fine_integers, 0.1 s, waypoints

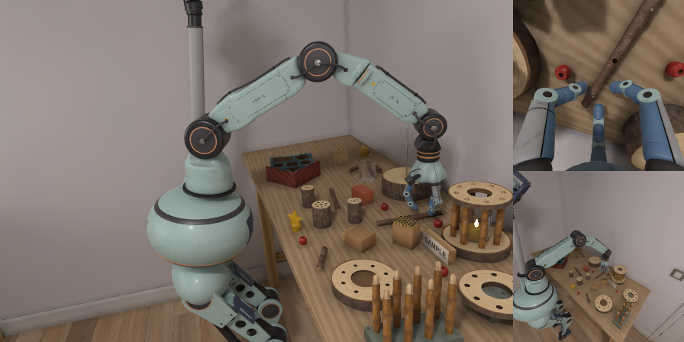R 577 -124 33, 0 0 -100, -6 100 0, 39, tips 0 -27 147, 24 14 147, -24 14 147. Base. Camera 82 -1090 584, 1 94 -35, 99 -6 -12
57722,-12424,3306,1012,-31395,-2,3857,0,-2713,14688,2362,1390,14676,-2355,1386,14676,0,0,0

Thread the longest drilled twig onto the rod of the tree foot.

57755,-12434,1732,726,-31454,27,3857,0,-2734,14693,2388,1379,14705,-2379,1379,14705,47,-33,0
